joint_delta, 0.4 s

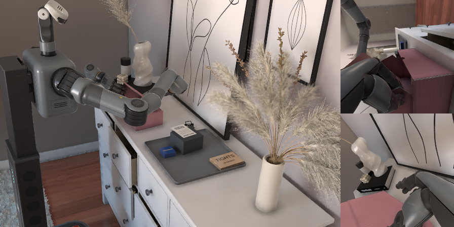R joints 48 65 -40 101 124 -55 28, 590 -84 1156, -51 72 -46, 86 47 -21, 96, tips 17 -11 122, 29 104 124, 6 105 125, -18 105 121. L joints -11 52 -9 121 -77 39 56, 496 126 1077, 79 -32 -53, 27 95 -16, 0, tips 17 -36 122, 24 -51 125, 6 -53 124, -14 -61 120. Torso joints 773. Base. Camera -302 -1630 1922, 48 75 -45, 85 -53 3

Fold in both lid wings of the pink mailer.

R616429330484374582831500t500500500i500500500m500500500r500500500 L502501500499500501502500t503492498i499510496m500501499r500500500 B500500500
